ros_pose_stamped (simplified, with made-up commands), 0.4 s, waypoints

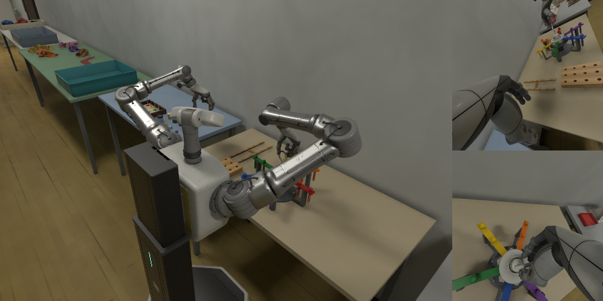R 497 -63 218, -22 23 -95, 66 -69 -31, 21, tips 15 32 134, 26 69 135, 7 69 135, -11 45 67. L 473 520 247, 0 0 -100, -64 77 0, 64, tips 12 -11 134, 25 -90 135, 7 -91 135, -11 -44 71. Base. Camera -451 -800 952, 54 66 -52, 77 -64 -1
right_pose: {position: {x: 0.4967, y: -0.0628, z: 0.2180}, orientation: {x: -0.916, y: -0.367, z: 0.058, w: 0.148}}
right_gripper: {position: 0.0210}
right_thumb: {thumb_x: 0.0155, thumb_y: 0.0319, thumb_z: 0.1339}
right_index: {index_x: 0.0256, index_y: 0.0688, index_z: 0.1352}
right_middle: {middle_x: 0.0068, middle_y: 0.0693, middle_z: 0.1347}
right_ring: {ring_x: -0.0107, ring_y: 0.0445, ring_z: 0.0665}
left_pose: {position: {x: 0.4725, y: 0.5205, z: 0.2468}, orientation: {x: 0.341, y: -0.940, z: 0.002, w: 0.002}}
left_gripper: {position: 0.0638}
left_thumb: {thumb_x: 0.0121, thumb_y: -0.0106, thumb_z: 0.1337}
left_index: {index_x: 0.0254, index_y: -0.0905, index_z: 0.1353}
left_middle: {middle_x: 0.0066, middle_y: -0.0907, middle_z: 0.1353}
left_ring: {ring_x: -0.0112, ring_y: -0.0438, ring_z: 0.0708}
base: {forward: 0.0000, left: 0.0000, turn_left: 0.000}

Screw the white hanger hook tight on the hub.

right_pose: {position: {x: 0.4973, y: -0.0637, z: 0.2180}, orientation: {x: -0.927, y: -0.341, z: 0.052, w: 0.146}}
right_gripper: {position: 0.0211}
right_thumb: {thumb_x: 0.0145, thumb_y: 0.0319, thumb_z: 0.1340}
right_index: {index_x: 0.0256, index_y: 0.0689, index_z: 0.1351}
right_middle: {middle_x: 0.0068, middle_y: 0.0695, middle_z: 0.1349}
right_ring: {ring_x: -0.0107, ring_y: 0.0435, ring_z: 0.0681}
left_pose: {position: {x: 0.4732, y: 0.5200, z: 0.2471}, orientation: {x: 0.341, y: -0.940, z: 0.001, w: 0.002}}
left_gripper: {position: 0.0645}
left_thumb: {thumb_x: 0.0118, thumb_y: -0.0112, thumb_z: 0.1338}
left_index: {index_x: 0.0261, index_y: -0.0907, index_z: 0.1353}
left_middle: {middle_x: 0.0066, middle_y: -0.0906, middle_z: 0.1353}
left_ring: {ring_x: -0.0105, ring_y: -0.0437, ring_z: 0.0702}
base: {forward: 0.0002, left: -0.0001, turn_left: 0.000}
